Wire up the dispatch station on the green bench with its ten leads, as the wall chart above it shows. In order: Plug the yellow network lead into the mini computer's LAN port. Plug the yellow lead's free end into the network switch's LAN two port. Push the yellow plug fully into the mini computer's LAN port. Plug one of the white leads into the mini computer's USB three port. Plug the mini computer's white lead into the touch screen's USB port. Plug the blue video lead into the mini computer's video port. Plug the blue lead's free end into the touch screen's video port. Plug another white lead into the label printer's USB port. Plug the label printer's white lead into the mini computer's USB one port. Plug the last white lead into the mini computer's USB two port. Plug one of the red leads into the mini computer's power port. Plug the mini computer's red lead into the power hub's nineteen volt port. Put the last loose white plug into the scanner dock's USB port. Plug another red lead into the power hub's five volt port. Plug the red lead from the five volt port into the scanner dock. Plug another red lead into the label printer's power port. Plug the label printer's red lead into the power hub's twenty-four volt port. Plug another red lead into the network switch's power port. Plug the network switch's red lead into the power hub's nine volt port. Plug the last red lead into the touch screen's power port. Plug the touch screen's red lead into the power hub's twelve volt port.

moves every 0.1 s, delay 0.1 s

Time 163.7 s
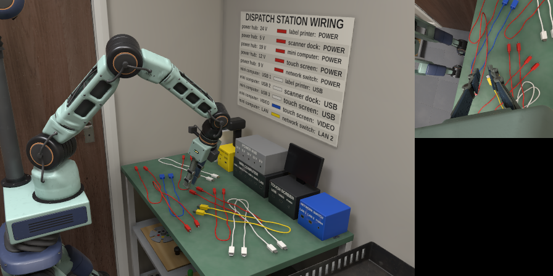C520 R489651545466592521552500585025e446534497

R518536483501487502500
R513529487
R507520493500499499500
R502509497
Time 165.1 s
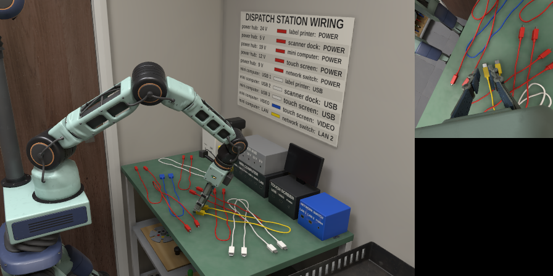C520 R497670540461591516537500593025e462552496

R503518503
R501512501
R500509500
hold
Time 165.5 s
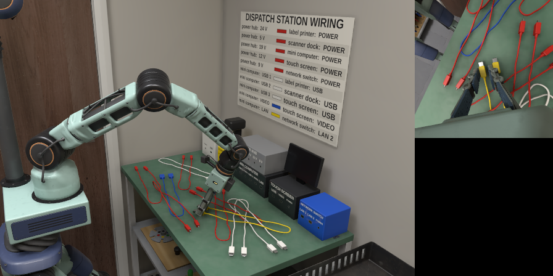C520 R498675541461591516538500593025e465557497

hold
R500505500499500500490
R500501500499500500490
R500500500500500500490
R499500499500500500481
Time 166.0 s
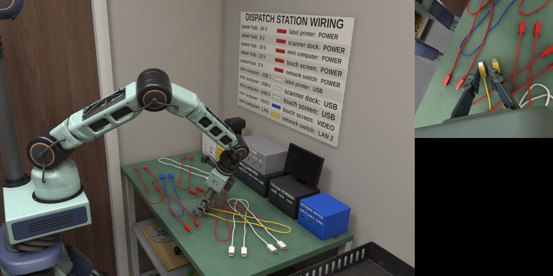C520 R498675542461591516538500593019e465557497

hold
R500500500
hold
hold
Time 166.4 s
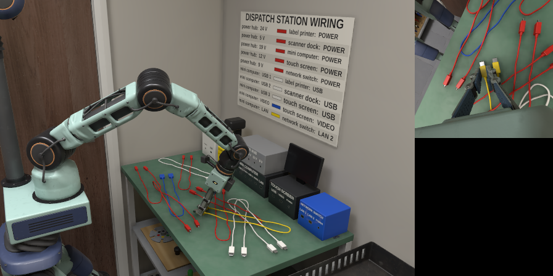C520 R498675541461591516538500593015e465556497

hold
R503489500
R506478500500502500500
R512472502500513500500
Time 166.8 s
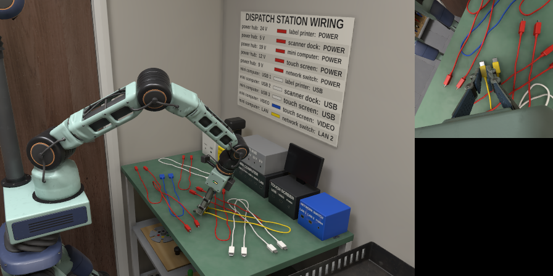C520 R498673541461591516538500593015e465556497

R517474506500524500500
R519481508500531500500
R518488509499534499500
R517493510499536499500
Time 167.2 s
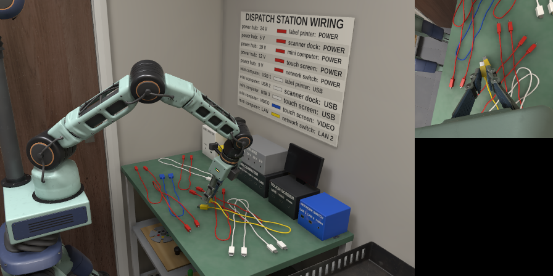C520 R505662544468591527564501577015e461550495

R516495510499537500500
R516496509500537500500
R515497510500536499500
R514498510499536499500
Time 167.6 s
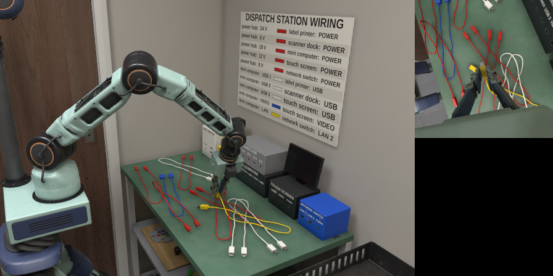C520 R512660548486591539595501531015e456544495

R514498511499537500500
R514499511499537500500
R515500511499537500500
R516501513499536500500
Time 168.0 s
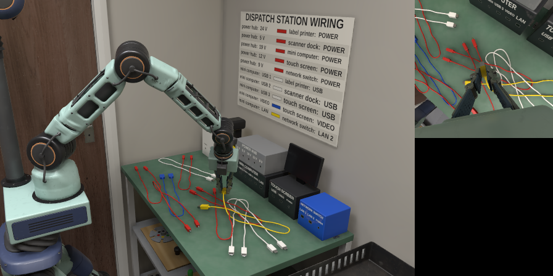C520 R519659552509592539597501476015e450537501

R517503514499536500500
R520505515499536500500
R522507516499534500500
R526513517500526500500
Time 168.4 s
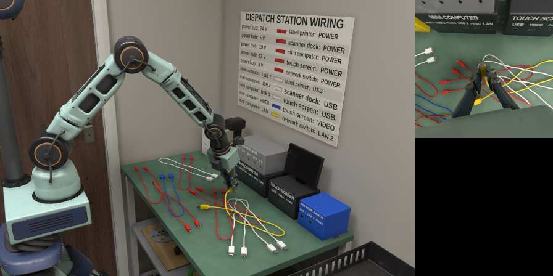C520 R526660558527592529570502429015e447536517

R527517517500516500500
R522517512500508500500
R514513508
R507507504500500499500
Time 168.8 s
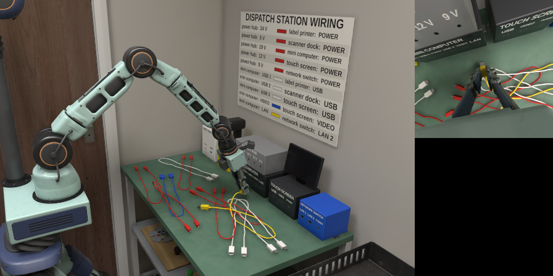C520 R537667565533592520548502412015e450544532

hold
hold
hold
hold
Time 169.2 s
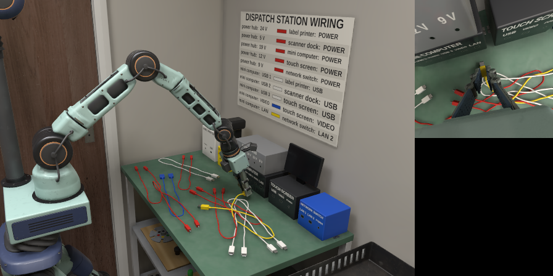C520 R539669566534592520548502412015e452546533

hold
hold
R508494505499501501500
R515489510498502502500
R514490510498502502500
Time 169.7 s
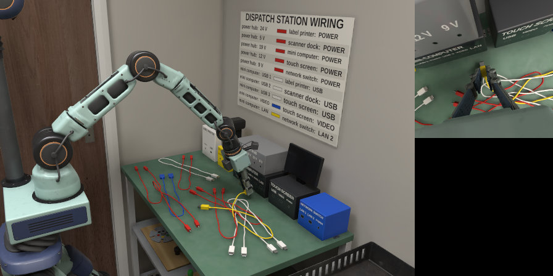C520 R541667568533593519547502412015e452547534

R510495506499501500500
R508498504
R507500504
R507500504
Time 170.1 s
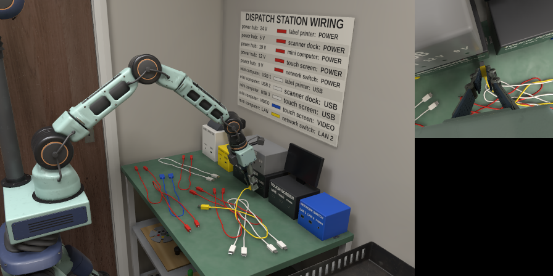C520 R545665570532593517546501411015e453550538

R507500504e502506506
R505499503
R503500502
hold
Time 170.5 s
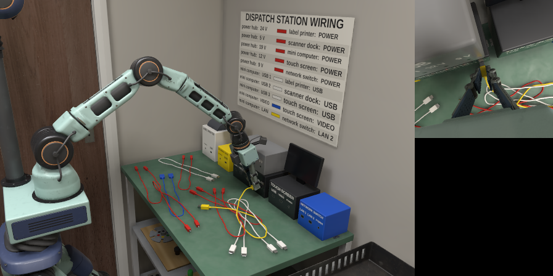C520 R547665571532593517546501411015e453552540

hold
R505500503
R507500504
R509499505
R509497505
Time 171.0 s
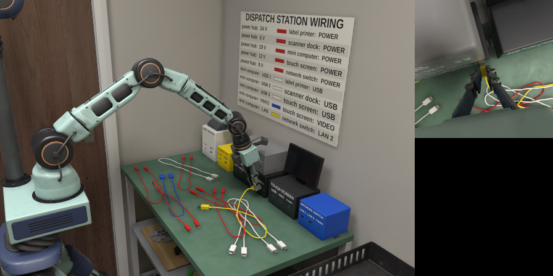C520 R548666572531594517546501411015e454554541

hold
hold
hold
R501497501
R498497499
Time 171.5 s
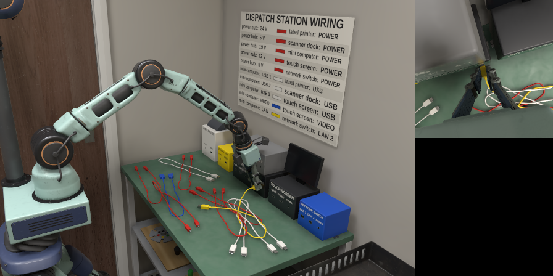C520 R549666572531594517546501411015e455555541

R497496499
hold
hold
hold
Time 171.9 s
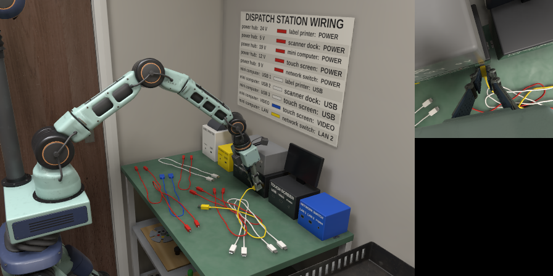C520 R549666572532593517546501411015e454553540

R499496500
R500496500500500500514
R500496500500500500506
hold
hold
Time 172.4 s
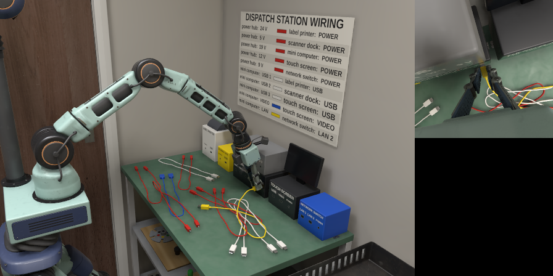C520 R549665572532593517546501411021e454553541

hold
hold
R494491497
R488481494500498500504
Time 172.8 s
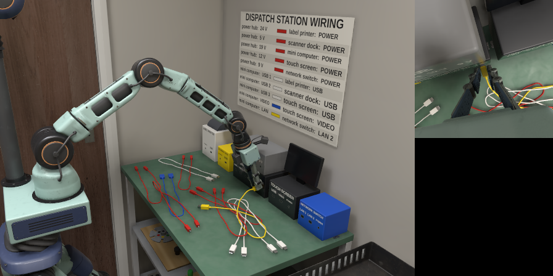C520 R549665572532593517546501411021e454553540

R482476491500488499500
R479478488501476500500
R480483486501469500500
R481488487501465500500
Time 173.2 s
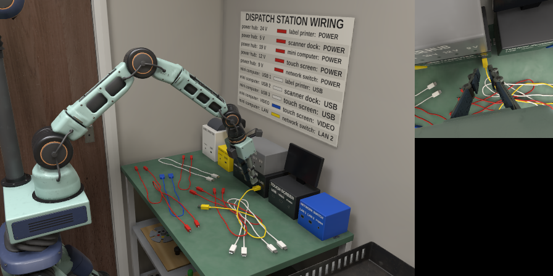C520 R542656569529593523561501421025e450543532

R481492490501463500500
R483495490501464501500
R484496491501464501500
R484498491501463501500
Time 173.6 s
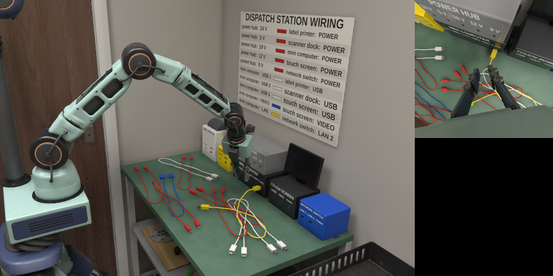C520 R534651564514592536593500463025e453540515

R485500492501463500500
R486500492501464500500
R485501493501463501500e513517495
R484501493501463501500e513518500
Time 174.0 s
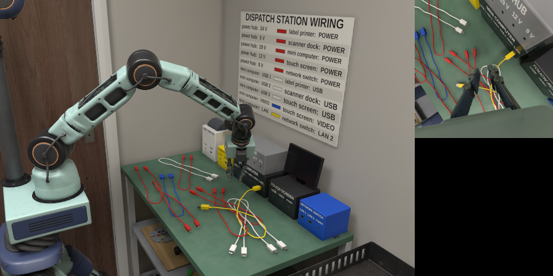C520 R527651560493592539598500517025e458545507

R484502494501463501500
R484502493501464501500
R483504493501464501500
R481505493500464501500
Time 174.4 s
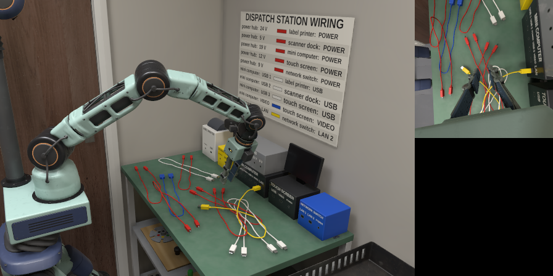C520 R520651557473591530574500567025e463553508

R479506493500465501500
R476508492500467501500
R473513490500476501500
R472517489500485501500
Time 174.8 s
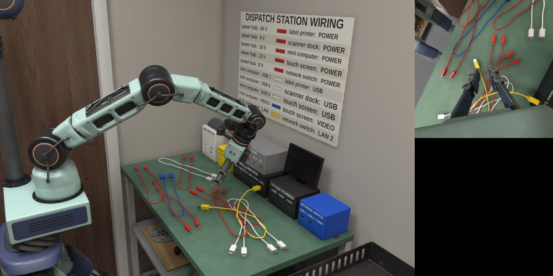C520 R510654554460591512529500596025e465556511

R480517492500492501500
R491515497
R497510499500500500500
hold
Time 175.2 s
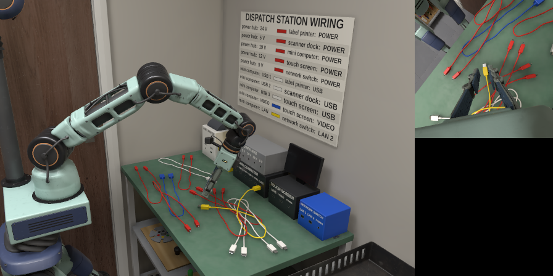C520 R502661550458591506515500599025e464555510

hold
hold
hold
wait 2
R501508500500502500500
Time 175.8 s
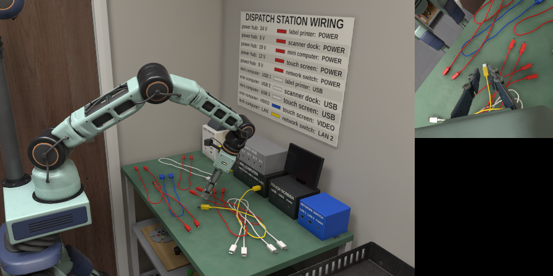C520 R502662550458591506515500599025e464555510

R503517501500503500500
R504523501500504500500
R503525500500504500500
R501521500
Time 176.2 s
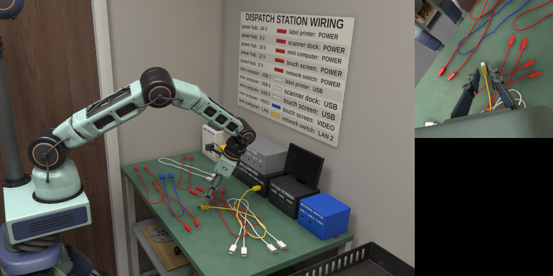C520 R503669550458591508519500598025e466558510

R500515500
R500507500
hold
hold
